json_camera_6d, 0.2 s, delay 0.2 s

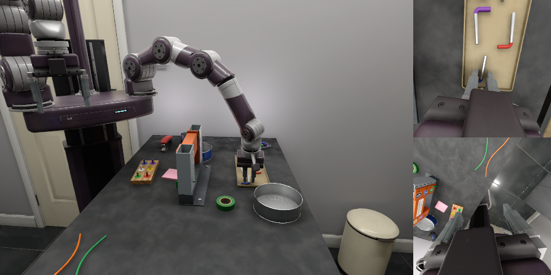R -362 -83 613, 1 94 35, -83 20 -53, 94. L 165 158 936, 5 82 57, 99 4 -15, 20. Base. Camera 501, -1 -94 -35
{"right": {"position": [-0.362, -0.083, 0.613], "rotation": [0.565, 0.284, -0.775, -0.825, 0.204, -0.527], "gripper": 0.094}, "left": {"position": [0.165, 0.158, 0.936], "rotation": [0.147, -0.574, 0.806, 0.988, 0.041, -0.151], "gripper": 0.020}, "base": [0.000, 0.000, 0.000]}

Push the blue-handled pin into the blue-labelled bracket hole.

{"right": {"position": [-0.362, -0.083, 0.613], "rotation": [0.565, 0.283, -0.775, -0.825, 0.205, -0.527], "gripper": 0.094}, "left": {"position": [0.165, 0.165, 0.939], "rotation": [0.151, -0.574, 0.805, 0.987, 0.042, -0.156], "gripper": 0.020}, "base": [0.000, 0.000, 0.000]}
